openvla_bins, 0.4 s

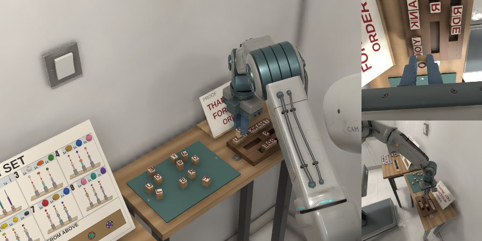R 170 22 1500, 3 77 64, 63 48 -61, 16. Base. Camera 1056, -3 -76 -64

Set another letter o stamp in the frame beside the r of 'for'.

187 113 148 128 128 128 0 128 128 128
